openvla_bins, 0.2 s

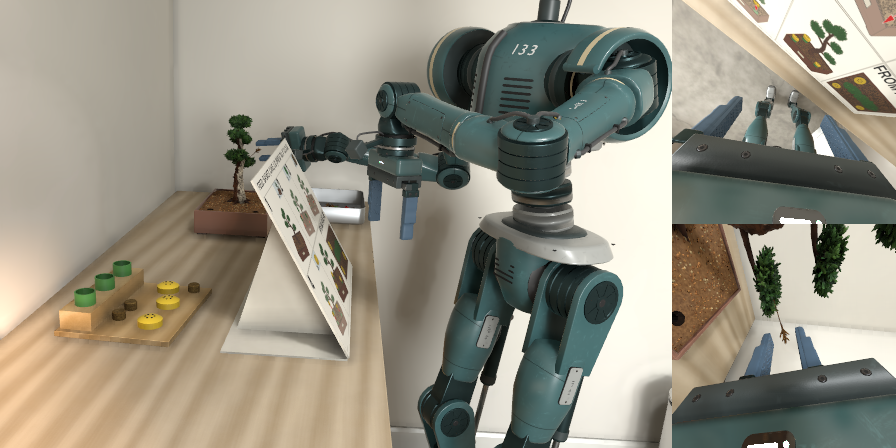R -193 -193 1754, -94 -1 35, -16 -88 -46, 32. L 93 -2 1152, -5 96 26, -39 -26 88, 110. Base. Camera 1317, 5 -96 -26

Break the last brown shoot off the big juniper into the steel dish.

117 128 132 128 128 128 74 128 128 128 128 128 128 255 128 128 128
